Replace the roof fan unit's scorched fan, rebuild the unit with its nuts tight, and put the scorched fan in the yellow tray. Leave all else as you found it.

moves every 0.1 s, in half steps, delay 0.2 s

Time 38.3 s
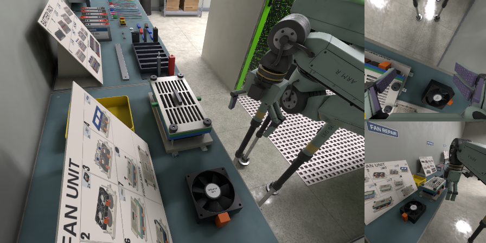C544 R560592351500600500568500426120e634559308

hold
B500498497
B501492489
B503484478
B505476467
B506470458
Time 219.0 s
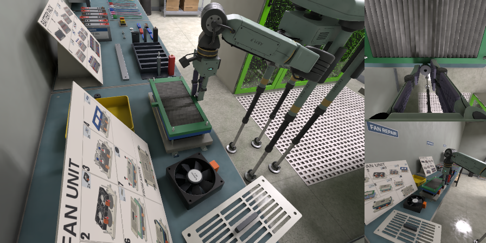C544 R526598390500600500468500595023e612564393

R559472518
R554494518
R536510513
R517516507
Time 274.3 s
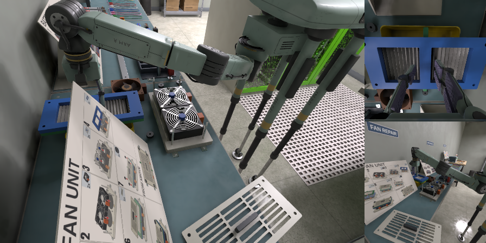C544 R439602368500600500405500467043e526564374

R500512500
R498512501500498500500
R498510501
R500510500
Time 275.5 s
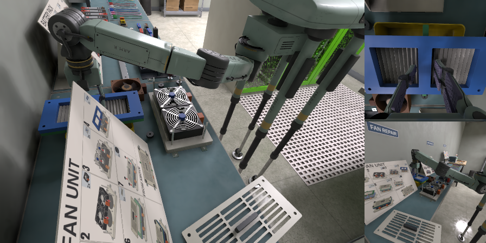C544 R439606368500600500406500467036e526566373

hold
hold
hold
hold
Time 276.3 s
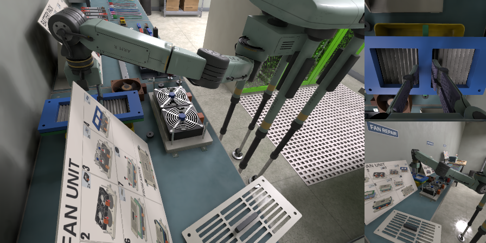C544 R439604368500600500404500472027e526565373

R575432515500558500500
R597448520500566500500e584482455
R609466523502566499500
R614478526502568499500
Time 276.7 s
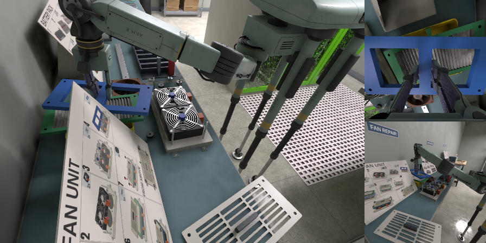C544 R452591371499600499400499509027e538559368

R618486526501568497500
R616492527501568497500
R616496525501568497500e599502474
R615500523501566497500e599500482
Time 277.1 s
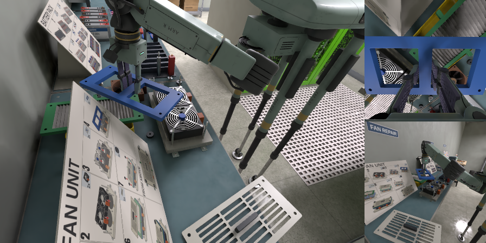C544 R476588376499600499416499555027e559560359

R613502524501564497500e604492491
R598506522501558497500e589500496
R580512518501548497500e570508496
R557522513501538497500e554508499
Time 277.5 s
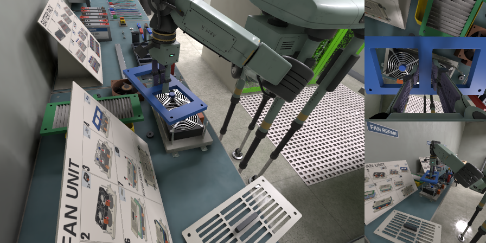C544 R498588381499600499448500586027e579560357

R535526510502526499500e541498503
R516522505502514499500
R504514501
hold
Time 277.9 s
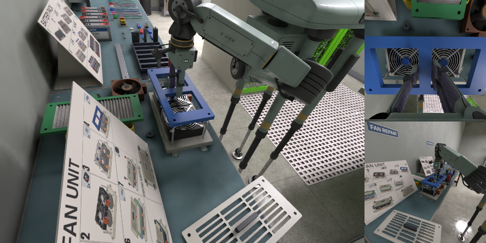C544 R506593383500600500467500594027e588561357

R500502500500500500500
hold
R500500500
hold
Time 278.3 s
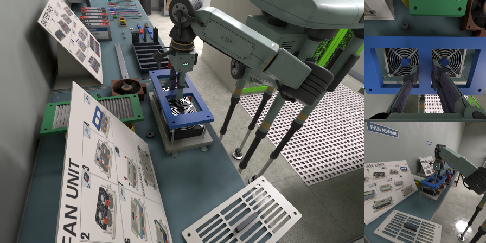C544 R506594383500600500467500594027e588561356

hold
R500500500
R500504500
R500508500
R500510500
R500510500
R500510500
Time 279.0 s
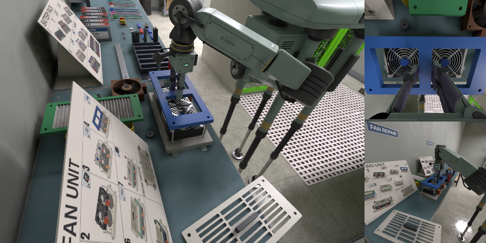C544 R506595383500600500467500594027e588562356

R500510500
R500510500
R500510500
R500508500
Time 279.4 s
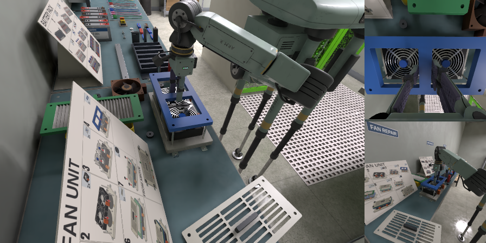C544 R506598383500600501467499595027e588563355

R500510500
R500510500
R500510500
R500510500
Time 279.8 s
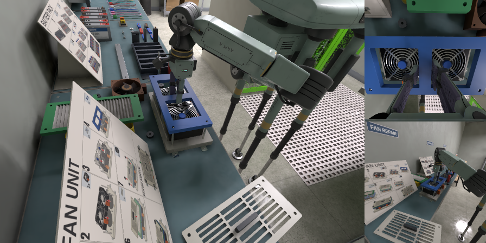C544 R506600383500600500467500594027e589564355

R500510500
R500508500
R500508500
R500510500
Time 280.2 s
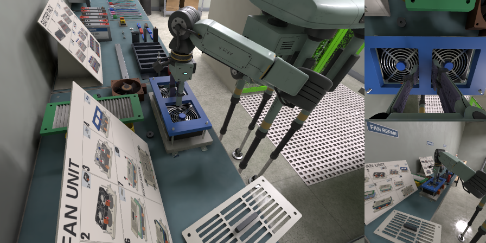C544 R506602383500600500467500594027e589565355

R500510500
R500510500
R500510500
R500510500
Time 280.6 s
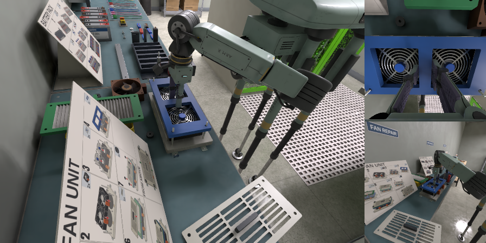C544 R506604383500600500467500594027e589566354

R500508500
hold
hold
hold
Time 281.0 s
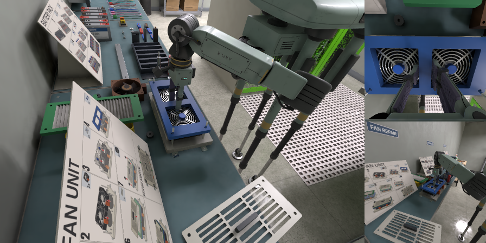C544 R506606383500600500467500594027e589567354

R500502500500502500512
hold
hold
hold
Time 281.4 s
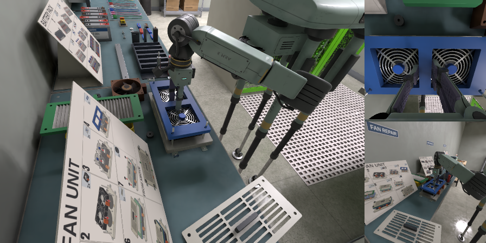C544 R506606383500600499468501595031e589567354

hold
hold
R500490500
R498470501502504499500
R482454502500516500500
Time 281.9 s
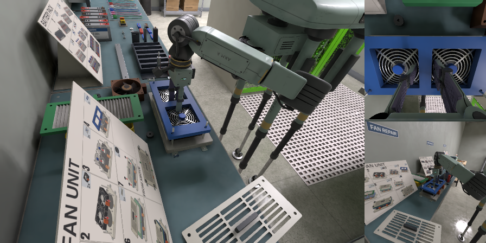C544 R506606383500600500468500595040e589567354

R445456506500538500500
R406468510500556500500
R384486513500566500500
R372496515500572500500e373496517
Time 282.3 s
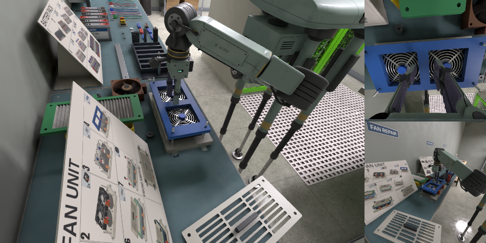C544 R499598384500600500485500599040e577564355

R370502516498574501500e382482531
R368500514499574503500
R372500513499572503500
R373502512499572503500
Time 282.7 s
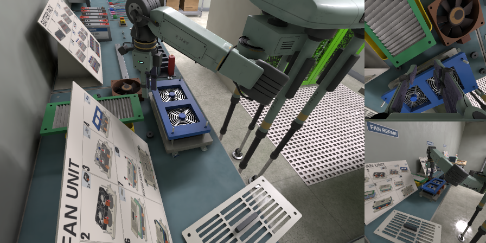C544 R474597386501600500535499594040e552563360

R372502513499572503500
R378504513499568503500
R398510511499558503500
R418516506499550503500
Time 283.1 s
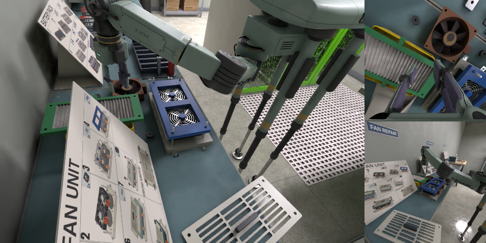C544 R448597389501600501576499565040e528565372

R441524505499538503500
R461530502499528503500
R483526499499514503500
R495518497499506503500
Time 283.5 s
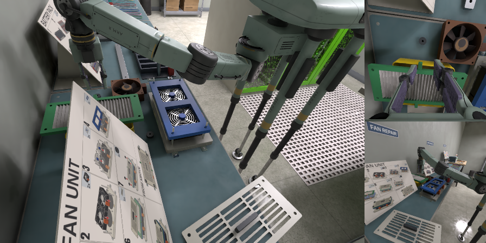C544 R432600391501600501593499538040e517568381

R500508500
hold
hold
R500500500500500500487
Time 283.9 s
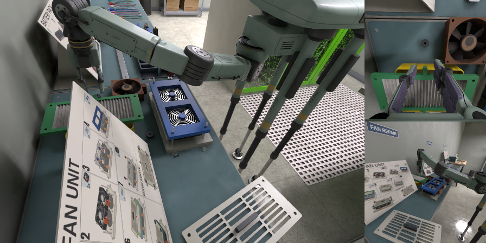C544 R431604391500600500594500533040e517569380

R500504500
R498508501
R496512501
R497512503
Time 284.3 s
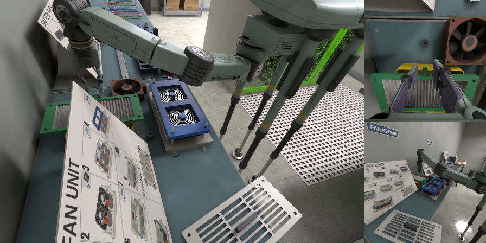C544 R431604391500600500594500533027e517569380

R499510503
R500510500
R499510498
R501510496
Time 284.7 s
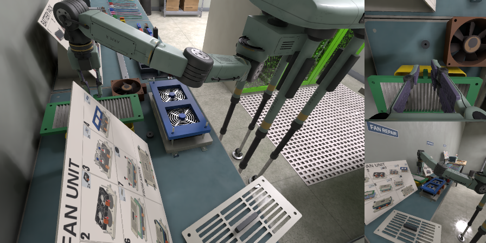C544 R431607391500600500594500533027e517570380

R501510496
R502510493
R501508496
R501504497
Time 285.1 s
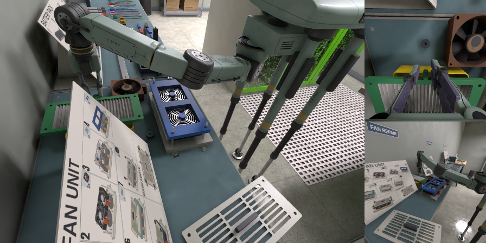C544 R431609390500600500594500533027e517571379

hold
hold
R500500500500500500473
hold
hold
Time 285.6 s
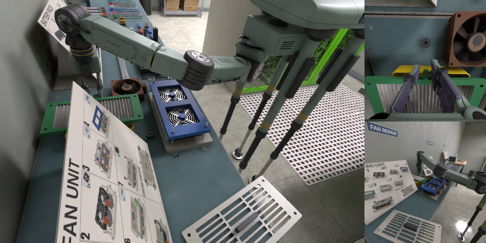C544 R431609390500600500594500533026e517572379

hold
hold
hold
hold
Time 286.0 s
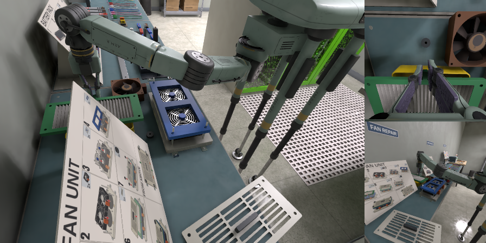C544 R431609390500600500594500533012e517572379

hold
hold
R504480501
R509452501
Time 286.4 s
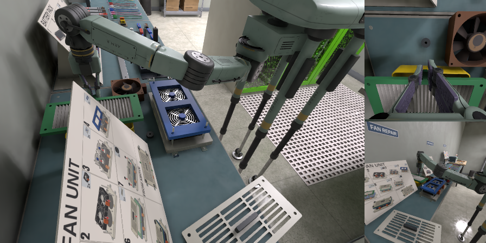C544 R431609390500600500594500534011e517572379

R534426499
R563416500
R588428498500514500500
R599446501499536498500
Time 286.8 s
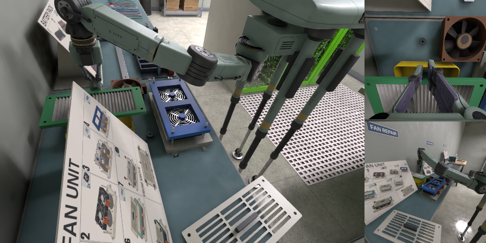C544 R437597390499600500594501533011e522566377

R601468500499554498500e581478452
R601478500499564498500e584480455
R601486500501568497500e581494458
R601490500501570497500e585490465
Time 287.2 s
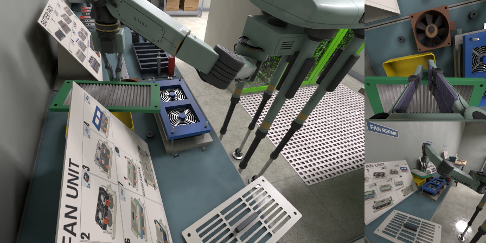C544 R457589390499600499600501501011e539561367

R601494498499568496500e587492469
R603494500499570498500e587496471
R601498500499570498500e589498477
R603500500499570498500e590500481
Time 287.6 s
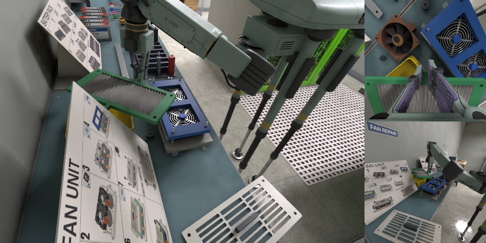C544 R478587390499600500589501454011e556560360

R601500500499568498500e592498486
R602500502501570497500e593504488
R608500500499564498500e602502496
R609500500499550498500e612494507
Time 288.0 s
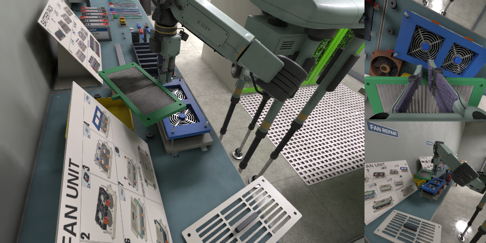C544 R499587391499600500556500417011e576560356

R609504500499532498500e616498512
R602510502e608506515
R585520501502504499500e600502522
R557530500e576504519
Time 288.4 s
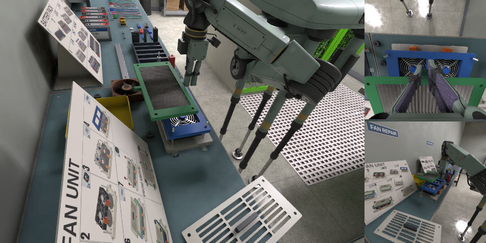C544 R520588391500600499534499406011e598561358

R532530500e544510511
R513524500
R504512499
R500506500
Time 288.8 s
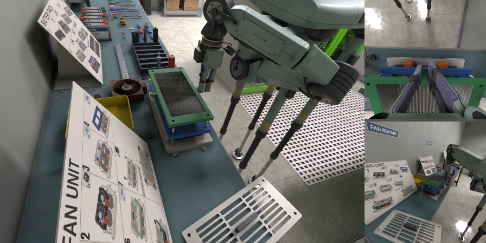C544 R528594391500600500534500406011e608562361

hold
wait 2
R500500500
R502504499
R503508501
